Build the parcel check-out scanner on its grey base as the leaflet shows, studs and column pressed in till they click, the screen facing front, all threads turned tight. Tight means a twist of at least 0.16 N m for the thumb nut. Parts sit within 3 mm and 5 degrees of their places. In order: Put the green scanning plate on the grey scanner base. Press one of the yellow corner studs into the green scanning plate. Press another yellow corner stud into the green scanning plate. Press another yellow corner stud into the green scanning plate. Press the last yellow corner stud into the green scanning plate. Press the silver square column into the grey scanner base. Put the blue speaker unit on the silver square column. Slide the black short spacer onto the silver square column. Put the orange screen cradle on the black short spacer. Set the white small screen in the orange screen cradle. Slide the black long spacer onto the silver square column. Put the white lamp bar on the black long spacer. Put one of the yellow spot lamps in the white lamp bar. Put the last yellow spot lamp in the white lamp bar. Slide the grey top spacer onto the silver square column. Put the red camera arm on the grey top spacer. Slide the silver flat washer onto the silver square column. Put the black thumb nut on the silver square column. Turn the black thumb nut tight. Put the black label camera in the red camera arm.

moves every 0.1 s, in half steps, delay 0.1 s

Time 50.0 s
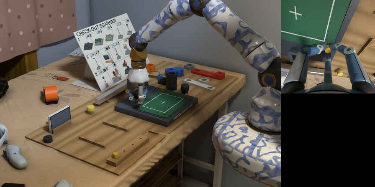C525 R498690645499600499424499434011t500487645i511507645m487507646e554581608

R500506500
R500506500
hold
R500502500
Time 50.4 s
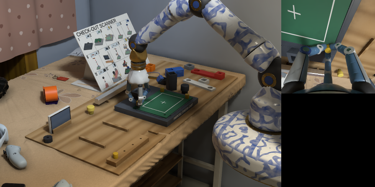C525 R498692645499600499424499435011t500487645i511507645m487507646e554582608

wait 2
R500504500
R500510500
R500514500
R500514500
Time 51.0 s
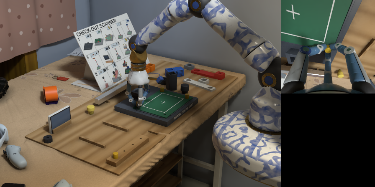C525 R498693645499600499424499435011t500487645i511507645m487507646e553583608

R500514500t499519489i477488484m526485481
R500516500t499521487i475486481m529483478
R500514500500502500500t499524485i472485478m532482474
Rt499525484i470484476m533481473
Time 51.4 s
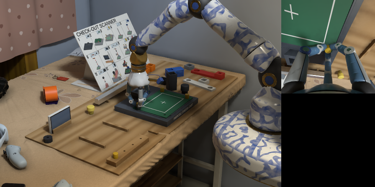C525 R498694645499600500424499435011t500487645i511507645m487507646e553583609

R499508498t499524484
R499502498t499524484m532481473
R500498500t499524484
R500496500t499524484
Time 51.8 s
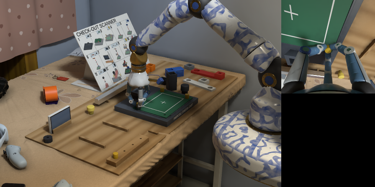C525 R498694645499600500424499435010t500487645i511506645m488507646e553583608

Rt499522486i473486479m530482476
Rt499517491i479489486m524485483
Rt499520488i476487483m528484479
Rt499522487i473486480m530482476
Rt499518490i478488485m525485482
R500500500t500506497i492496496m509494495
R500502500t500499500i501500500m499500500
Rt500499500i501501500m499501500
Rt500498500i501501500m499501500
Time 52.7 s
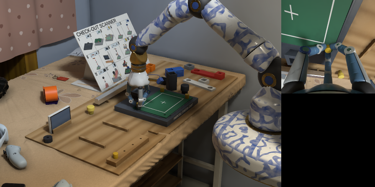C525 R498694645499600500424499435014t500485646i513507646m486507646e553583609

Rt500498500i501501500m498501500
R502502499i501501500
Rm498501500
Ri501501499
R500496500
R499488498i501500500
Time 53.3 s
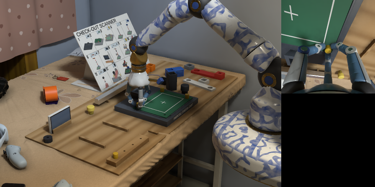C525 R498694645499600500424499435018t500483646i514508645m484508646e553583609

R498472497
R497454490500498500500t500499500i502501501m499501500
R494440471500494500500t500498501
R491434445500488500500t500498501i502501501
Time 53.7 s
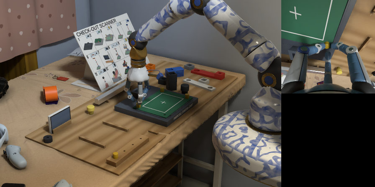C525 R498687643499600500425499434020t500482646i515509646m483509646e554580607

R485440416500484500500t500498501
R481452393499480498500
R478470380499478498500
R477482374499478498500
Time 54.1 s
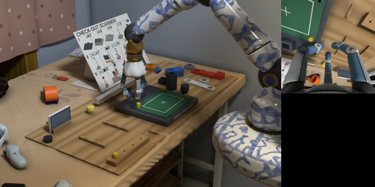C525 R494676625499600500433499425023t500480647i517510646m483510646e557570597

R476492373499476498500
R476496373499476498500
R476502370500474500500
R476506370498476501500
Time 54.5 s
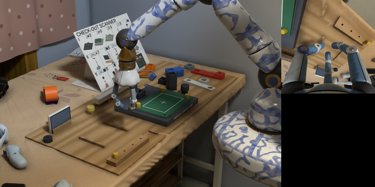C525 R489674598500600500447500415023t500480647i517510646m483510646e556566586

R476512373497478499500
R478518376499478498500
R477526379500482500500
R480534391498486501500
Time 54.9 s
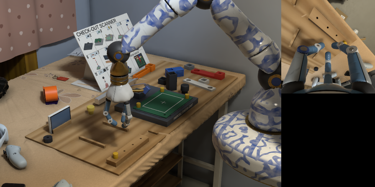C525 R484677571500600500462500407023t500480647i517510646m483510646e551567577

R485540420498490501500
R490540448
R495528473500498500500e485516479
R498516489
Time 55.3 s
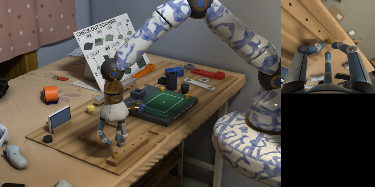C525 R480685556500600500467500405023t500480647i517510646m483510646e544573569

hold
hold
R501500502
hold
hold
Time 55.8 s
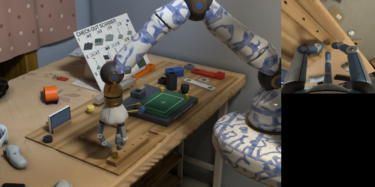C525 R480686556500600500468500405023t500480647i517510646m483510646e543574568

hold
R500504500
R500510500
R500522500
R503532501
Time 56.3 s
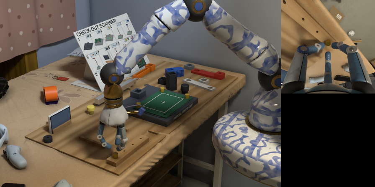C525 R480688556500600500468500405023t500480647i517510646m483510646e543574568

R503536501
R501532502t500503500i498499500m502499500
R501524502t500505500i496498500m503498500
R500512500t500505500m503498501
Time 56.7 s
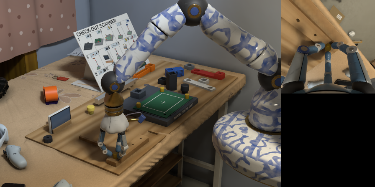C525 R481695556501600499468500405021t500482647i516509646m483509646e540578568

R500504500t500505500i496498500m504498500
Rt500505500i496498500m504498500
Rt500505498i494497497m506497497
Rt500515491i481489487m519489488
